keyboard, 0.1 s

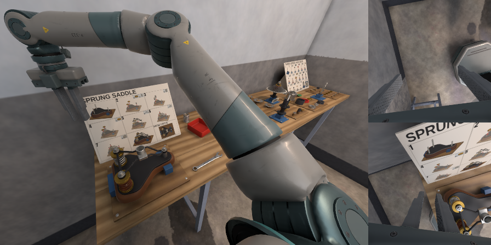R -374 254 404, 0 100 1, 100 0 6, 26. L -586 302 -131, 1 100 0, 87 -1 49, 128. Base. Head -38 35. Camera 488, 0 57 82, 100 0 0

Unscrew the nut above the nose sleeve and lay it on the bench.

R> d16 f5 s2 e11
